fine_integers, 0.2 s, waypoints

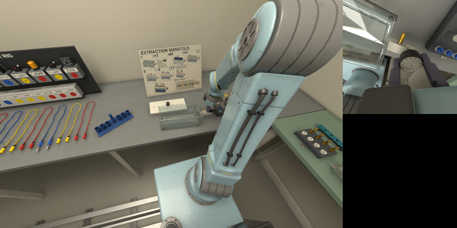R 367 -142 107, 0 0 -100, 48 -87 0, 40. Base. Head -15 52. Camera 12 166 608, 60 -16 -79, -26 -97 0
36735,-14202,10726,30406,7860,18,4047,0,0,0,-2620,9058

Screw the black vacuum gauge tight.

37663,-14040,10726,31378,1173,10,3674,0,11,-3,-2616,9059
